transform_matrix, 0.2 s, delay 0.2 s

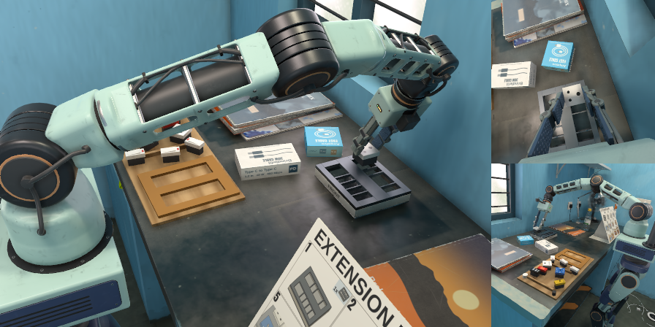R 689 144 91, -1 46 -89, 100 0 -1, 43. Base. Camera 63 -614 705, 32 75 -58, 92 -40 0
matrix: 0.001 1.000 -0.008 0.689 0.890 0.003 0.455 0.144 0.455 -0.007 -0.890 0.091; gripper: 0.043
base: 0.000 0.000 0.000

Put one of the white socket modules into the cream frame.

matrix: -0.003 1.000 -0.001 0.689 0.890 0.003 0.457 0.144 0.457 0.000 -0.890 0.083; gripper: 0.032
